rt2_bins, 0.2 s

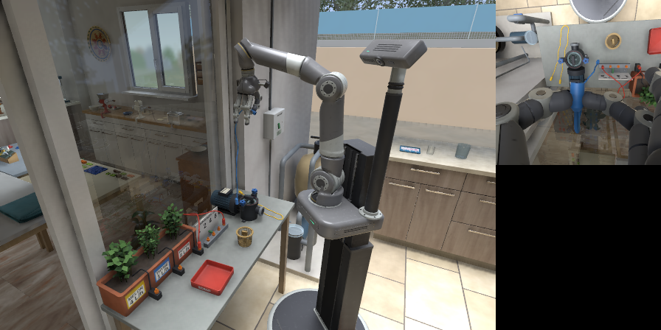R 307 -306 693, -13 -10 -99, 75 64 -16, 9, tips 0 -19 157, 30 94 177, 0 14 160, -30 95 177. Base. Camera 695 963 1018, -25 -88 -41, -96 28 -1

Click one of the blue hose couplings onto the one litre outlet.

0 128 128 129 128 128 128 255 128 128 128 128 128 128 128 128 128 128 128 128 128 128 128
